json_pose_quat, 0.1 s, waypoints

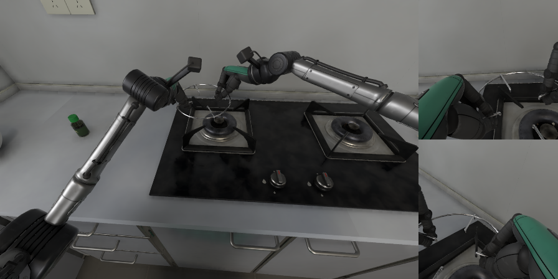R 674 -32 120, -1 50 -87, 91 36 20, 0, tips 14 39 125, 17 48 125, 6 45 63, -10 43 56, -22 42 51. L 633 65 119, 34 -37 -86, -91 -36 -20, 0, tips 14 -39 125, 17 -50 125, 6 -44 68, -10 -42 60, -22 -41 55. Base. Head 0 35. Camera 174 -5 431, 70 0 -72, 0 -100 0
{"right": {"position": [0.674, -0.032, 0.120], "rotation": [0.143, -0.523, -0.812, -0.216], "gripper": 0.000, "thumb": [0.014, 0.039, 0.125], "index": [0.017, 0.048, 0.125], "middle": [0.006, 0.045, 0.063], "ring": [-0.010, 0.043, 0.056], "little": [-0.022, 0.042, 0.051]}, "left": {"position": [0.633, 0.065, 0.119], "rotation": [0.055, 0.784, -0.563, 0.254], "gripper": 0.000, "thumb": [0.014, -0.039, 0.125], "index": [0.017, -0.050, 0.125], "middle": [0.006, -0.044, 0.068], "ring": [-0.010, -0.042, 0.060], "little": [-0.022, -0.041, 0.055]}, "base": [0.000, 0.000, 0.000], "head": [0.000, 0.605]}

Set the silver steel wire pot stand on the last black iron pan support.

{"right": {"position": [0.671, -0.028, 0.122], "rotation": [0.140, -0.523, -0.813, -0.215], "thumb": [0.016, 0.051, 0.121], "index": [0.019, 0.039, 0.121], "ring": [-0.010, 0.042, 0.057], "little": [-0.021, 0.042, 0.051]}, "left": {"position": [0.631, 0.070, 0.121], "rotation": [0.055, 0.784, -0.563, 0.257], "thumb": [0.015, -0.045, 0.123], "index": [0.018, -0.045, 0.124], "little": [-0.021, -0.041, 0.055]}, "base": [0.005, -0.012, -0.033], "head": [-0.001, 0.603]}
